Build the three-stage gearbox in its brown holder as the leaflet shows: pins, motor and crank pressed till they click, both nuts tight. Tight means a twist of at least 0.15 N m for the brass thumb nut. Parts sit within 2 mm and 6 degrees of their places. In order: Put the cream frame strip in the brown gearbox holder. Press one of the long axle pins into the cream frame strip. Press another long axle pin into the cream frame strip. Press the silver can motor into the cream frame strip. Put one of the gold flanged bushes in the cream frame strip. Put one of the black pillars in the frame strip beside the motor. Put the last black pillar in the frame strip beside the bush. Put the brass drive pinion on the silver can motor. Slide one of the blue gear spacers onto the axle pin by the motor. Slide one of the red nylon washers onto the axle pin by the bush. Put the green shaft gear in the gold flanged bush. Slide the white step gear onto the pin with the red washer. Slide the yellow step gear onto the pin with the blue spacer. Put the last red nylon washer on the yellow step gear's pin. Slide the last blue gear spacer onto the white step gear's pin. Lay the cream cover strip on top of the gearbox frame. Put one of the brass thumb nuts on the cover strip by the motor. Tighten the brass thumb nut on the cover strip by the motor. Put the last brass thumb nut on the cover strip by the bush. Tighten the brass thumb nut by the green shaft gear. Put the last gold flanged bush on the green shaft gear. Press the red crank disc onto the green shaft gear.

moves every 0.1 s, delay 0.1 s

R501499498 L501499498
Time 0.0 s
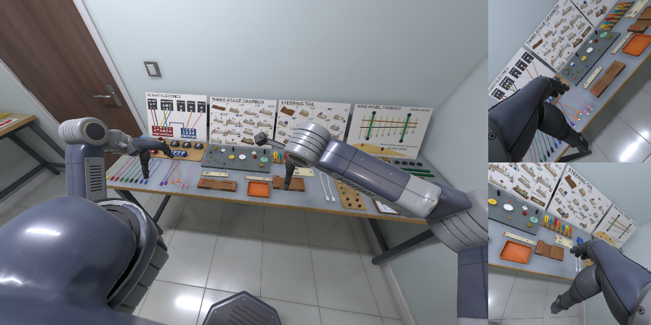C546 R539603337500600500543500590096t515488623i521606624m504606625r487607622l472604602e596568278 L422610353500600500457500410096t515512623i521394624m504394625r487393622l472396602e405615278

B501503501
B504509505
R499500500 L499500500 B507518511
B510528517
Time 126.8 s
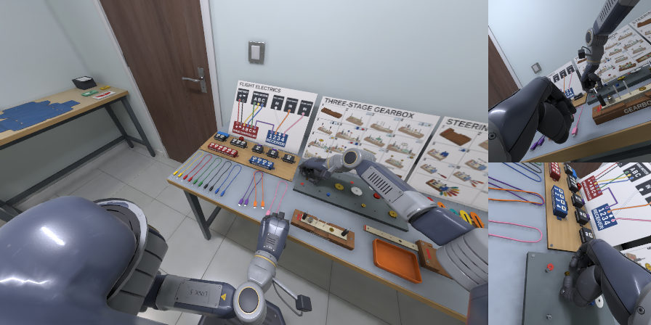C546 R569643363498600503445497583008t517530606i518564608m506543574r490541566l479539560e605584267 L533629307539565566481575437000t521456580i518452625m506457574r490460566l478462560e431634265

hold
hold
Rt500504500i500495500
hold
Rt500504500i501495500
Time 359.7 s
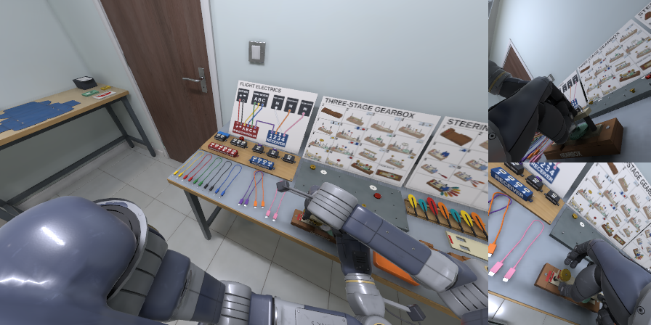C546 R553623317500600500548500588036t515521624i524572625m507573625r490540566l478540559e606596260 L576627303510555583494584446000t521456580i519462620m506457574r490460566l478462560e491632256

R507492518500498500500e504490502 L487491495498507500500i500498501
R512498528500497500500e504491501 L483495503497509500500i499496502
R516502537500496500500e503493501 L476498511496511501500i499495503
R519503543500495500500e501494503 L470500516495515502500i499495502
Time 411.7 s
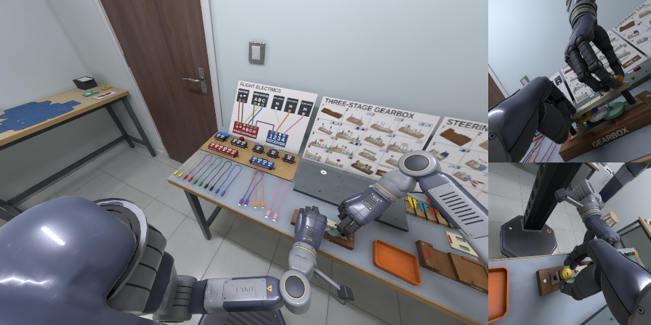C546 R581626302500600500409500459030t515524625i524570625m506570625r490540566l479539560e620586244 L558629312535563569472577443000t521456580i517453624m506457574r490460566l478462560e456639261

hold
Rt500506500i500495500m500495500
Rt500500499i500494500m500495500
Ri500495500m500495500
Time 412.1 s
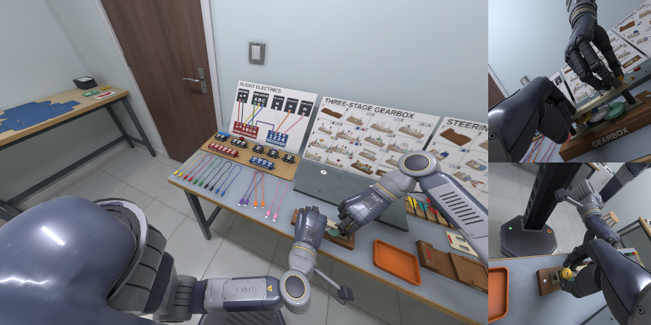C546 R582626302500600500409500459020t515529625i524564626m506564625r490540566l479539560e620586244 L558629312535563569472577443000t521456580i517453624m506457574r490460566l478462560e456639261

Rm500495500
Rt500504499i500498499m500499499
Rt501509499i499497499m500499499r500501498l500500498
Rt501513497i499495498m500497498r500500497l500500497
Rt501513497m500495498l501500497
Ri499493498r500500497l501501497
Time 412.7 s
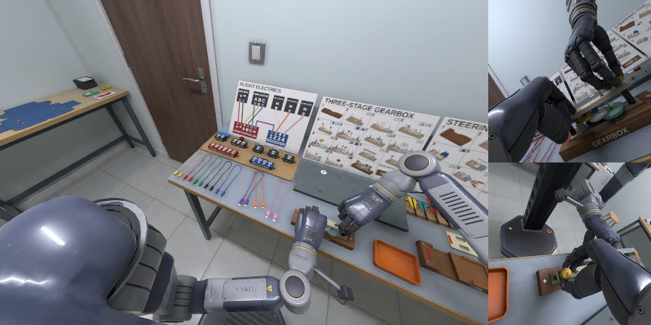C546 R581626302500600500409500459018t515530624i524562626m506562625r490540564l479539558e620586244 L558629312535563569472577443000t521456580i517453624m506457574r490460566l478462560e456639261

Rm500494498r500500497
Rl500500498
Rr500500497l500500498
hold
R499500499500502500500r500501497l500501498
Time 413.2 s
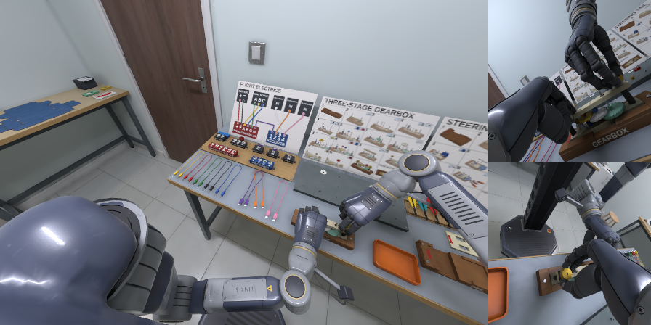C546 R581626302500600500409500459017t515530624i524562626m506562625r490540560l479540554e620586244 L558629312535563569472577443000t521456580i517453624m506457574r490460566l478462560e456639261

R499499500500509500500e504497492
R499499500500517500500e507495485
R499500500500527499500r500501498l500501498
R499500500500535500500e507507467
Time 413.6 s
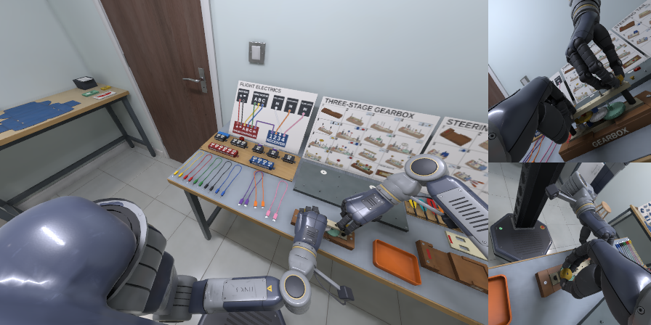C546 R581626302501600500401501483017t515529624i524562626m506562625r490541558l479541552e622585237 L558629312535563569472577443000t521456580i517453624m506457574r490460566l478462560e456639261

R499500500500543500500e504515460
R499500500500549500500t502512497r499501499l500501499
R499500500500551500500
R500500500500550500500e499507461
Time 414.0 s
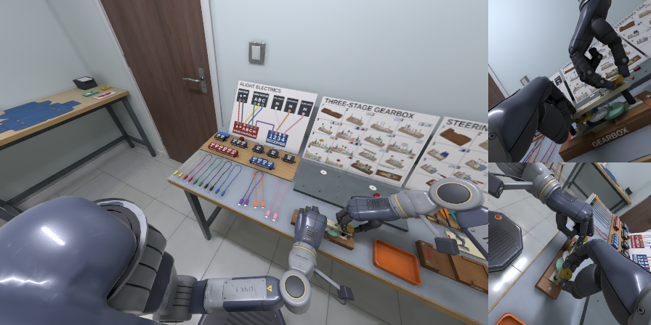C546 R581626302500600500414501551017t515529624i524562626m506562625r490542556l478542551e623592220 L558629313535563569472577443000t521456580i517453624m506457574r490460566l478462560e456639262

R500500500500548500500
R500499500500546500500e501495476
R499500500500544500500
R499500499500544500500
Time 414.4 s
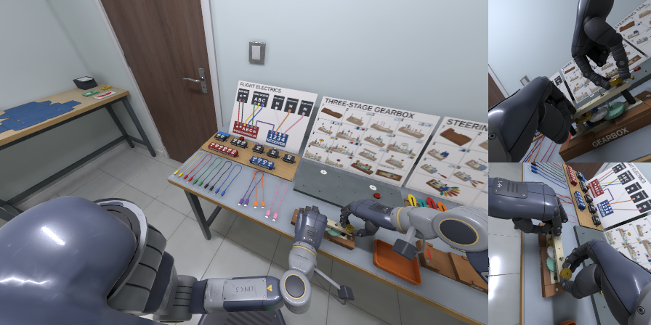C546 R582626303500600499466501594017t515530624i524562626m506562625r490542556l478542551e623590210 L558629313535563569472577443000t521456580i517453624m506457574r490460566l478462560e457639262

R499500499500546500500
R499500500500548499500
R499499500500546499500e498508536
R500499500500541500500
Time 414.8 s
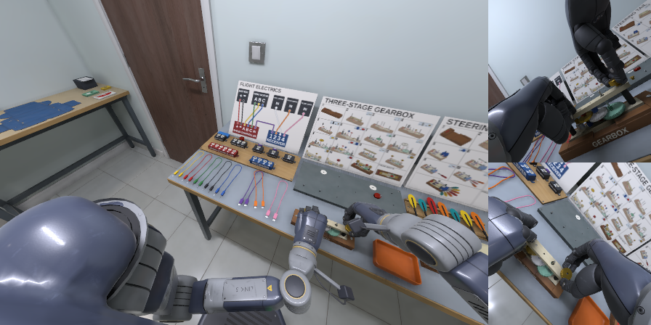C546 R582626302500600500533500594017t515530624i524562626m506562625r490542556l478542551e622594219 L558629313535563569472577443000t521456580i517453624m506457574r490460566l478462560e457639262

R500500500500534500500
R499500499499526499500
R499499499499517499500e496500523
hold
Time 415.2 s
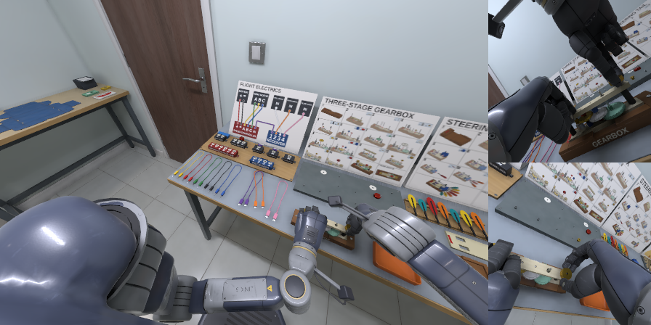C546 R582626302500600501567500574017t515530624i524562626m506562625r490542556l478542551e619597231 L558629312535563569472577443000t521456580i517453624m506457574r490460566l478462560e457639261

hold
Li502511495
hold
R499500500499496500500t501506499i499497499m500497499
R500500500500489500500t499500500i500499500m500499500
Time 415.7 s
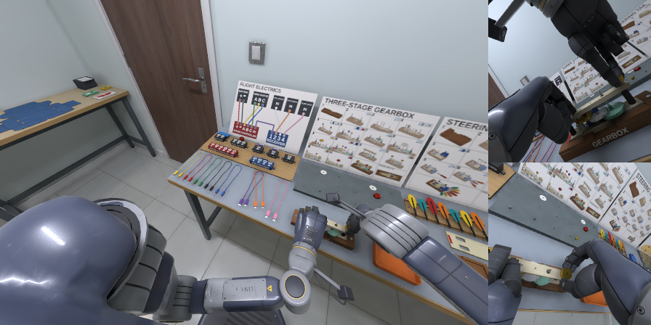C546 R582626302500600500567500574017t515530624i524562626m506562625r490542556l478542551e620596231 L558629312535563569472577443000t521456580i517453624m506457574r490460566l478462560e457639261

R500500500500480500500t500499500i500502500m500502500
R499500500500471500500t500498500i500503500m500503500
R499500500500462500500t500497500i500504500m500505500e507489461
R499499500500456500500t500495500i500506500m500507500r500499502l500499501
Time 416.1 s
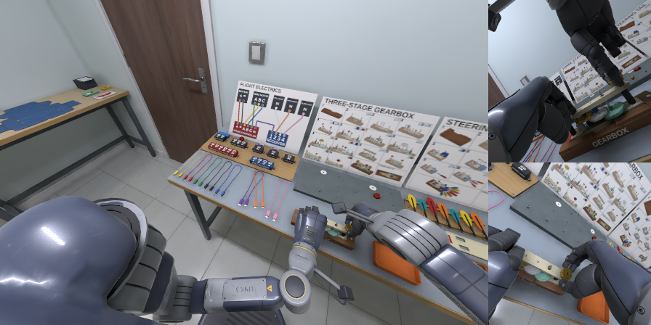C546 R582626302500600499538501593022t516527625i524565626m506564626r490542556l478542551e622593218 L558629313535563569472577443000t521456580i517453624m506457574r490460566l478462560e457640262

R499499500500453501500t499497500m500505500r500499506l501497503e508475468
R499499500500454501500r500499505l500499504e512456479
R499499500501457501500l501498504e511450492
R500499501501459501500r500500502l501499506
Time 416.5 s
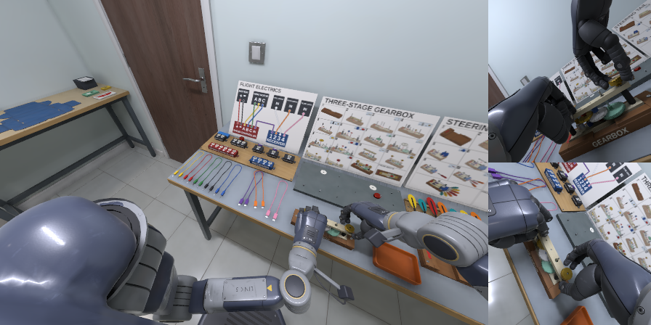C546 R581626302501600499471502596031t515524625i524570626m506570626r490541561l478540554e627577210 L558629313535563569472577443000t521456580i517453624m506457574r490460566l478462560e456639262

R500499501501459501500i500499500r500500502e501500512
R498500500500457501500t500501500m500499500r500500502
R498500500500453500500r500500502
R498499500500449500500r500500502e498504540
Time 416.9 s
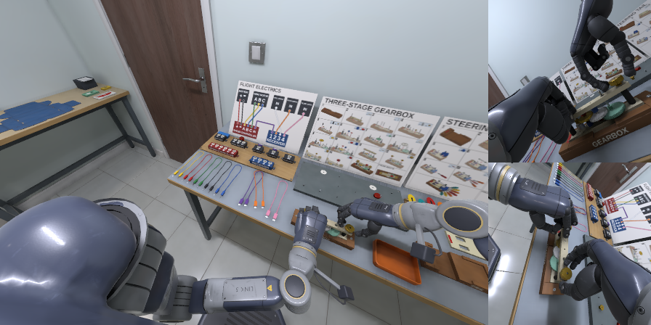C546 R582626302500600500420501560030t515524625i524569626m506570626r490541563l479539559e627579219 L558629313535563569472577443000t521456580i517453624m506457574r490460566l478462560e457639262

R499499500500448500500r500500502
R499499500500452500500e494494545
R498500500500458500500
R499500500500466499500r500500501
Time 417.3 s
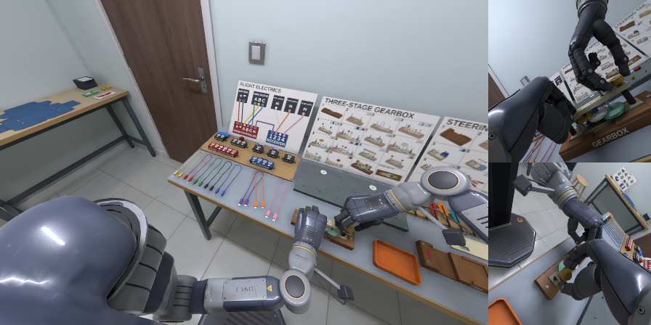C546 R581626302500600500400500491029t515524625i524569626m506569626r490541565l479539559e624578237 L558629312535563569472577443000t521456580i518453624m506457574r490460566l478462560e456639261

R500500500500475499500
R500500500500485499500e496494515
R499500500500494500500
hold
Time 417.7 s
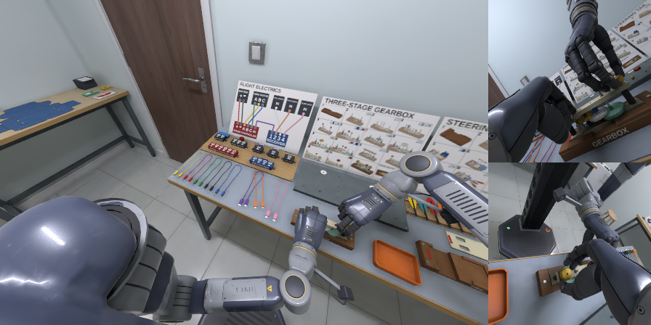C546 R581626302500600501409500459030t515524625i524569626m506569626r490541566l479539559e622576243 L558629312535563569472577443000t521456580i517453624m506457574r490460566l478462560e457639261

hold
R499499500500500499500
Re497511502
Re495522501
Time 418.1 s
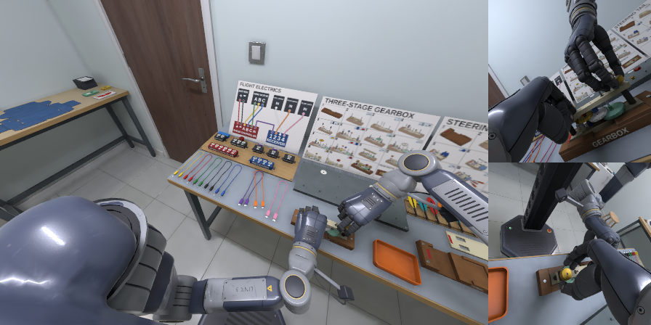C546 R581626302500600501409501459030t515524625i524569626m506569626r490541566l479539559e622578244 L558629312535563569472577443000t521456580i518453624m506457574r490460566l478462560e457639261

Re493525502
Re491526503
hold
hold
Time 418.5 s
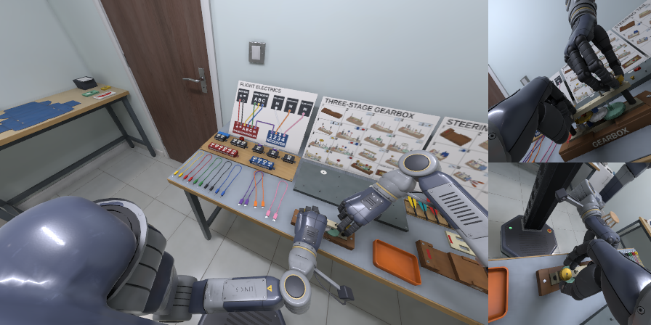C546 R581626302500600501409500459030t515524625i524569626m506569626r490541566l479539559e619588244 L558629312535563569472577443000t521456580i518453624m506457574r490460566l478462560e456639261

R500500500
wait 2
Rt500502500i500498500m500499500
Rt500506500i500493500m500494500
hold
Rt500506500i500493500m500494500
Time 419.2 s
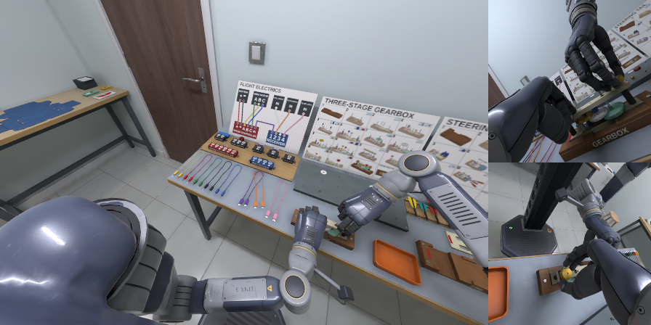C546 R582626302500600501409500459021t515528625i524564626m506565626r490541566l479539559e619588244 L558629312535563569472577443000t521456580i518453624m506457574r490460566l478462560e456639261

Rt500500499i500493500m500494500
Rt500502499i499497499m500499499
Rt501507498i499496498m500497498r500500499
Rt501513497i499495497m500497497r500500497l500500498
Rt501514497i499494498m500495498l501500497
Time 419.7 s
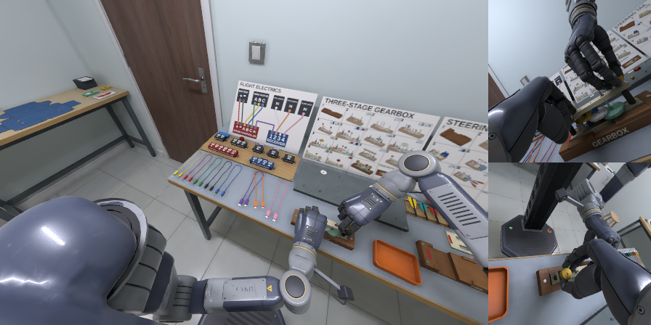C546 R582626302500600501409500459018t515529624i524562626m506563625r490541565l479539559e619588244 L558629312535563569472577443000t521456580i518453624m506457574r490460566l478462560e457639261

Ri499493498r500500497
Rt501512497r500500497l501501497
hold
Rr500500497l500500498
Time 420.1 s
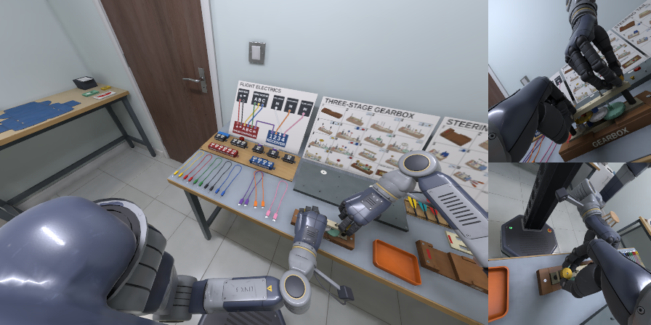C546 R582626302500600501409500459017t515530624i525562626m507563625r490541561l479540555e619588244 L558629312535563569472577443000t521456580i518453624m506457574r490460566l478462560e456639261

Rr500500497l500500498
R498499499500504500500
R498499500500512500500i498493498r500501497l500501498e505497490
R499499500500522500500
R499499500500530500500e507505473
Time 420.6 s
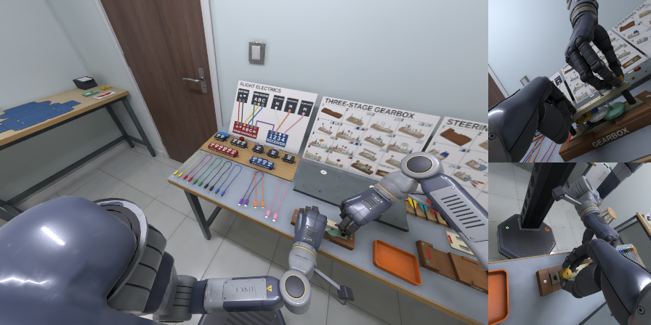C546 R581626302501600500404501471017t515530624i524562626m507562625r490541558l479540553e621588240 L558629312535563569472577443000t521456580i518453624m506457574r490460566l478462560e456639261

R499500500500538500500r500501499l500501499
R499500500500546500500
R499499500500550500500
R499500500500551500500t503512497r499501499l500501499
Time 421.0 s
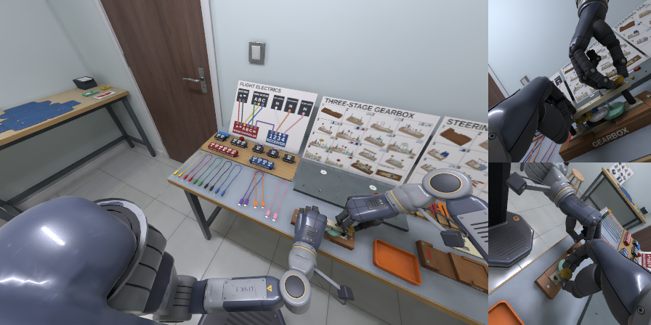C546 R582626302501600500405501531017t514530624i524562626m507563625r490542557l478541552e622594223 L558629313535563569472577443000t521456580i517453624m506457574r490460566l478462560e456639261

R499500500501551500500
R499499500501551500500
R499500500500551500500
R500500500500550500500
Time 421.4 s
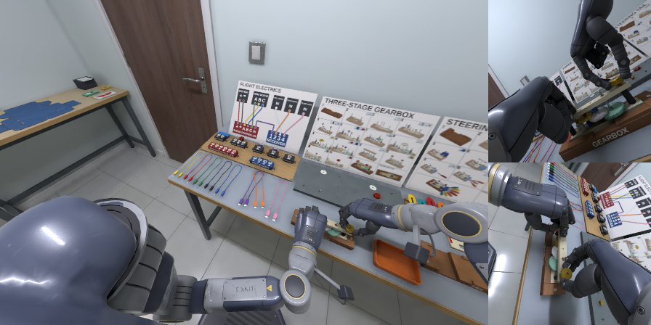C546 R582626302501600500453501588017t515530624i524562626m507563625r490543556l478542551e620599211 L558629313535563569472577443000t521456580i517453624m506457574r490460566l478462560e457639262

R500499500500549500500
R499500500500550500500
R500500500500548500500e497506533
R500499500500543500500e499499538
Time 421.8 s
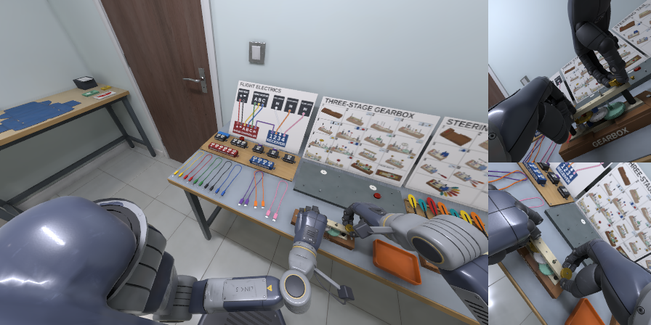C546 R582626302500600500525501597017t515530624i524562626m507563625r490543556l478542551e618602219 L558629313535563569472577443000t521456580i518453624m506457574r490460566l478462560e457639262

R500499500500535499500
R499499500500526499500
R499499500500516499500
hold
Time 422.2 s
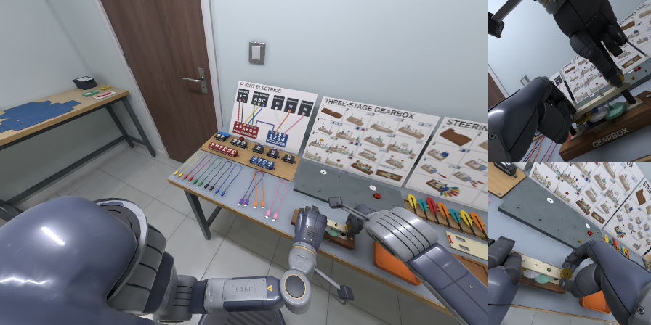C546 R582626302500600500566500575017t515530625i524562626m507563625r490543556l478542551e616604231 L558629313535563569472577443000t521456580i518453624m506457574r490460566l478462560e457639261

hold
R499499500500500500500
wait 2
R500500500500492500500t501506498i499497499m500497499e504494492
R500499500499484500500t501500500i500500501m500499500
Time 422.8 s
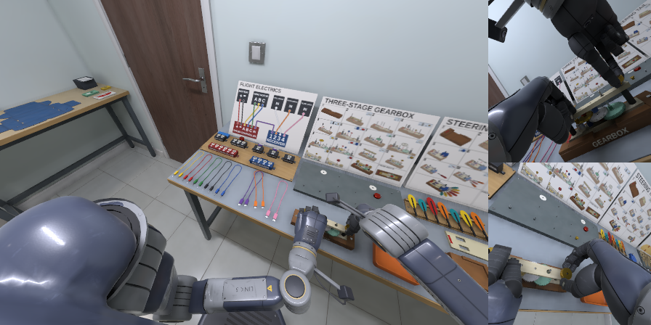C546 R582626302500600500567500574017t515530625i524562626m507563625r490543556l478542551e616603230 L558629313535563569472577443000t521456580i518453624m506457574r490460566l478462560e457639261

R500499499500475500500t500499500i500502500m500502500
R499500500500466500500t499498500i500503500m500504500
R499500500500458500500t499497500i500504499m500505500
R499500500500452501500t499495500i500506500m500506500r500499502l500499501e507485464
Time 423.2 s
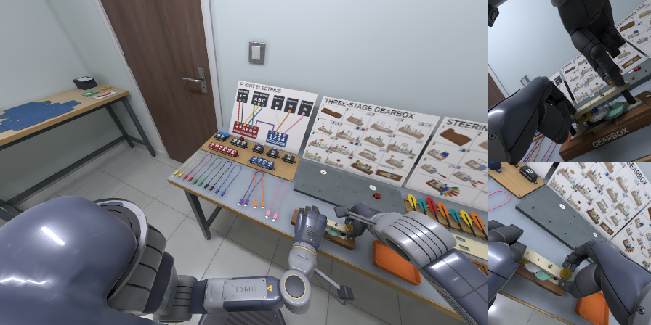C546 R582626302501600499530501595023t516527625i524565626m507565625r490543556l478542551e619600217 L558629313535563569472577443000t521456580i518453624m506457574r490460566l478462560e457639262

R499499500500450501500t499497500i500504500m500504500r501497503l501497503
R499499500500451501500m500502500r500498506l500499504
R499500500501451501500r500499504l501499503
R499500501501451501500r500500503l501499506
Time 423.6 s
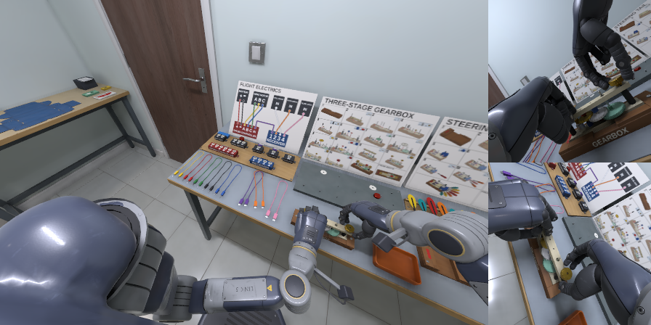C546 R582626302501600499458501591031t515524625i524569626m507570625r490540560l478540554e622594211 L558629313535563569472577443000t521456580i518453624m506457574r490460566l478462560e457639262

R499499500500450500500r500500502
R498499500500449500500r500500502
R498499500500449501500r500500502
R498500500500449500500r500500502e499486545
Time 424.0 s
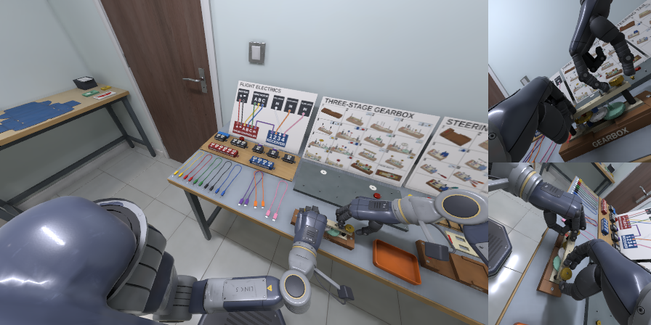C546 R581626302500600500407500538031t515524625i524569626m507570625r490540563l479539559e623591226 L558629313535563569472577443000t521456580i518453624m506457574r490460566l478462560e457639262

R499500500500454500500r500500502
R499500500500460500500r500500502
R499499500500469500500e495489528
R499499500500478499500e498485520
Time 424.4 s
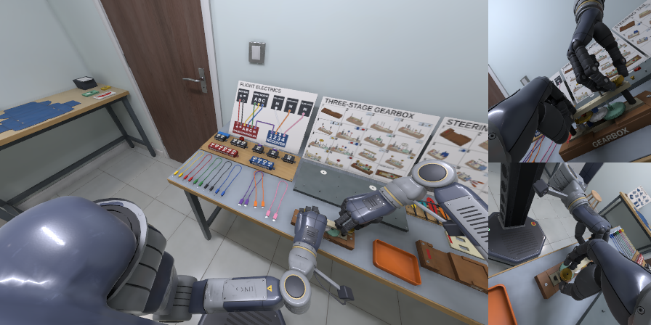C546 R581626302499600500403500474031t515524625i524569626m507569625r490540566l479539559e621586241 L558629312535563569472577443000t521456580i518453624m506457574r490460566l478462560e456639261

R500500500500488499500
R500500500500495500500
hold
hold
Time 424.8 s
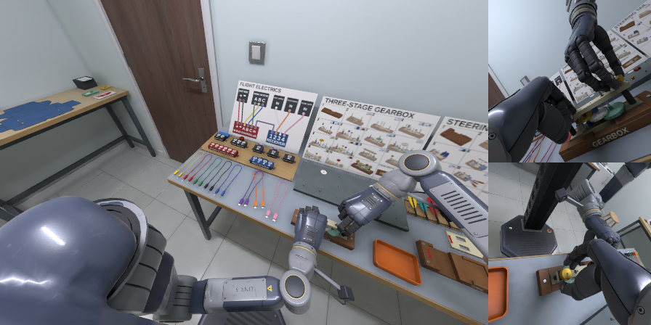C546 R582626302500600500409500459031t515524625i524569626m507569625r490540566l479539559e620583244 L558628312535563569472577443000t521456580i518453624m506457574r490460566l478462560e457639261

Rt500504500i500495500m500497500
Rt500506500i500493500m500495500
Rt500506500i500493500m500495500
Rt500506500i500493500m500495500
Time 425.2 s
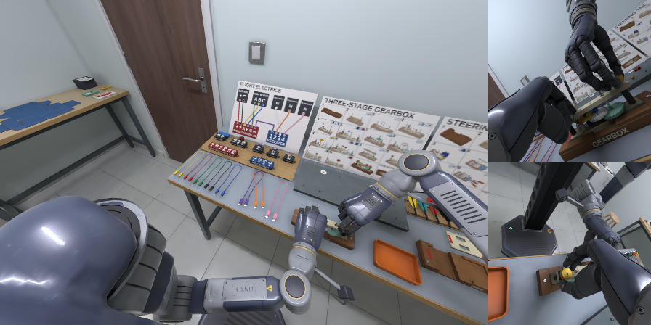C546 R582626302500600500409500459021t515528625i524564626m507565625r490540566l479539559e620583244 L558629312535563569472577443000t521456580i518453624m506457574r490460566l478462560e457639261

Rt500500499i500497500m500495500
Ri500498499m500495500
Rt500506498i499495498m500499499
Rt501511498i499493498m499498498r500501498l500501499
Rt501512498r500500497l501500497
R499499500m500497498
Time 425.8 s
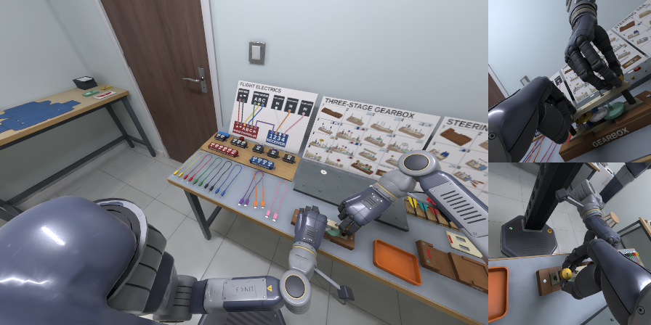C546 R582626302500600500409500459018t515529624i524562626m506563625r490540565l479539559e620583244 L558629312535563569472577443000t521456580i518453624m506457574r490460566l478462560e457639261

Rm500496499r500500497l501500497
Ri498492498r500500497l500500497
hold
R499500500500501500500r500500497l500500498
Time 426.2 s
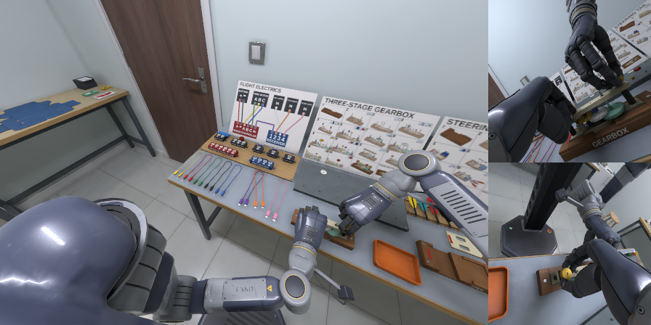C546 R581626302500600500409500459017t515530625i524562626m506562625r490540561l479539555e620583244 L558629312535563569472577443000t521456580i518453624m506457574r490460566l478462560e457639261

R499500500500506500500t501511497l500501498
R499500500500514500500t501512497r500501497e504501488
R499500500500523500500l500501498
R499500500500532500500
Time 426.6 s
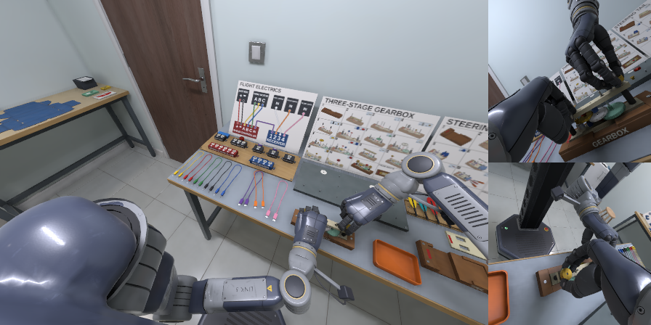C546 R582626302500600500404500473017t514530625i524561626m506562625r490540558l479540553e622584239 L558629312535563569472577443000t521456580i518453624m506457574r490460566l478462560e457639261

R499500500500541500500m500496498r499501499l500501499e506510463
R499500500500547499500l500501499
R499500500500550499500
R499500501500551500500t503513496i499492497m500495498r500501499l500501499e500507458
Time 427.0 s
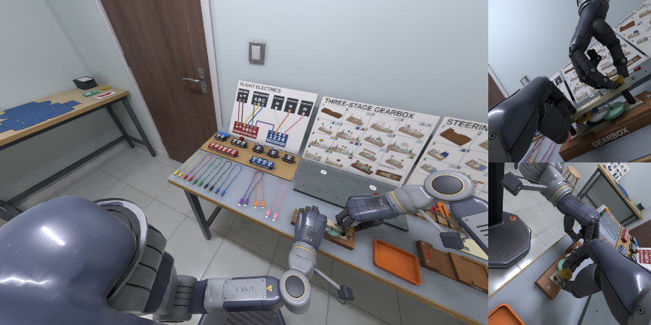C546 R581626302501600500406501535017t514530625i524561626m506562625r490541557l478541551e624589222 L558629313535563569472577443000t521456580i517453624m506457574r490460566l478462560e456639262

R500500500501550500500
R500500500501549500500r500501499
R499500500500548500500t503513497r500501499e496508485
R499500500500547500500
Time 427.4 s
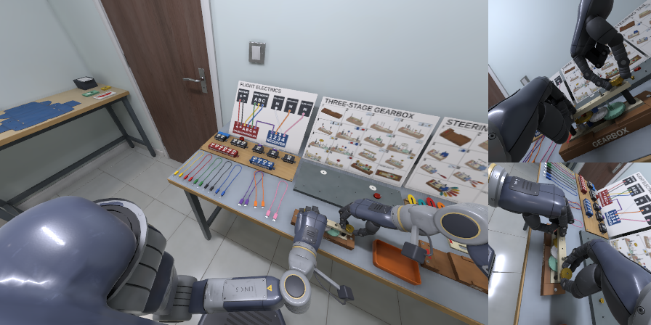C545 R582626302501600500455501589017t514530624i525561626m506563625r490542556l478542551e623591210 L558629313535563569472577443000t521456580i517453624m506457574r490460566l478462560e457640262

R500500500500547500500
R500500500500548500500
R500500500500547500500
R500499500500543499500e496508541
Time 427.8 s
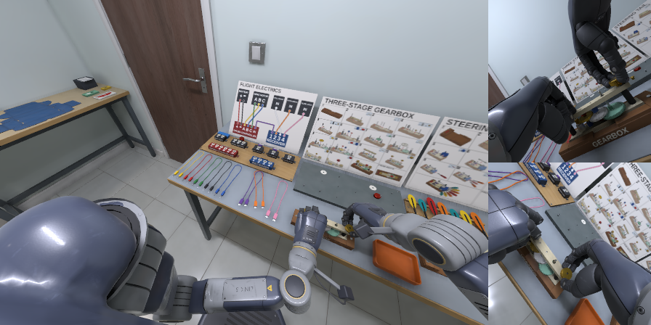C546 R582626302500600499523501597017t514530625i525561626m506563625r490543556l478542550e621596218 L558629313535563569472577443000t521456580i518453624m506457574r490460566l478462560e457639262

R500499500500535499500
R499500500500526499500
R499500500500517500500
R499500500500508500500
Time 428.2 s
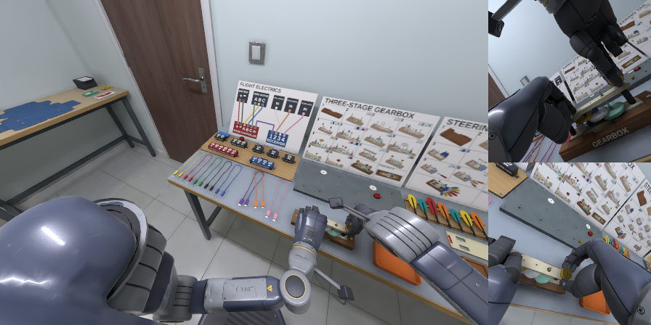C546 R582626302500600500565500576017t514530625i525561626m507562625r490543556l478542550e619599231 L558629313535563569472577443000t521456580i518453624m506457574r490460566l478462560e457639261

hold
hold
R500500500499492500500t503510497i498493498m500496499
R500500500499483500500t501504499i499497499m500499499e507493481
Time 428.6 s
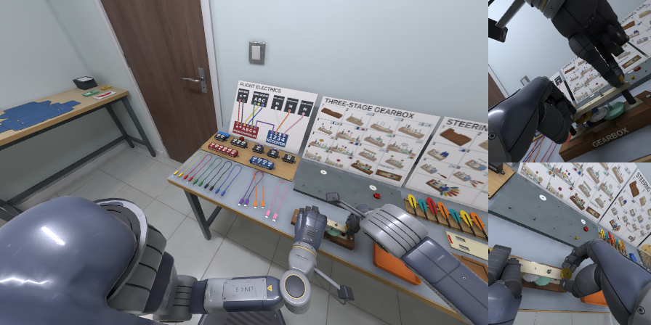C546 R582626302500600500567500574017t514530625i525561626m506562625r490543556l478542550e619598230 L558629313535563569472577443000t521456580i518453624m506457574r490460566l478462560e457639261

R500500500500474500500t500499500i500501500m500501500
R499500500500467500500t499498500i500502500m500503500
R499500500500459500500t499497500i500503500m500504500e506489461
R499500500500454500500t499496500i500504500m500505500
